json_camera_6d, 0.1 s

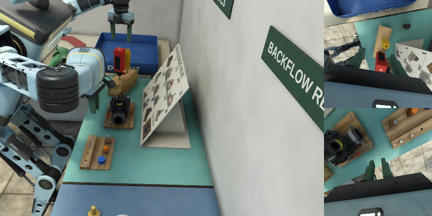R -260 1 1084, -7 83 55, -27 51 -82, 20. L -192 -328 1318, -8 84 54, 94 25 -25, 69. Base. Camera 703, 8 -84 -54
{"right": {"position": [-0.260, 0.001, 1.084], "rotation": [0.961, 0.206, -0.186, -0.268, 0.513, -0.816], "gripper": 0.020}, "left": {"position": [-0.192, -0.328, 1.318], "rotation": [0.340, -0.487, 0.805, 0.937, 0.246, -0.247], "gripper": 0.069}, "base": [0.000, 0.000, 0.000]}

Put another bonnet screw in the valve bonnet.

{"right": {"position": [-0.266, 0.039, 1.044], "rotation": [0.981, 0.161, -0.105, -0.175, 0.523, -0.834], "gripper": 0.020}, "left": {"position": [-0.192, -0.327, 1.319], "rotation": [0.340, -0.487, 0.804, 0.937, 0.248, -0.246], "gripper": 0.069}, "base": [0.000, 0.000, 0.000]}
